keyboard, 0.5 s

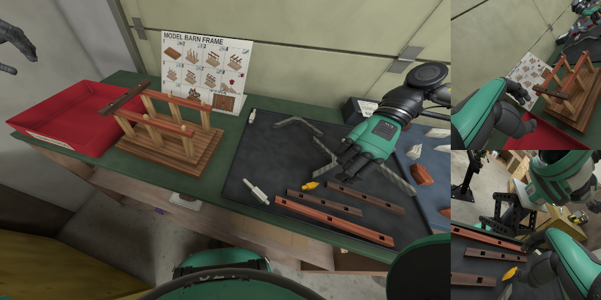R 305 324 192, -17 98 -8, -67 -17 -72, 36, tips 15 21 125, 24 72 125, 6 72 126, -10 41 66, -22 39 60. L -460 144 363, 30 93 19, -77 36 -53, 36, tips 15 -21 124, 23 -73 126, 6 -73 126, -10 -41 66, -22 -39 59. Base. Camera 445, 1 78 62, 100 -1 0

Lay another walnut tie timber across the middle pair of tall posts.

R> a20 f51 s35 i5 q21 l7 x1
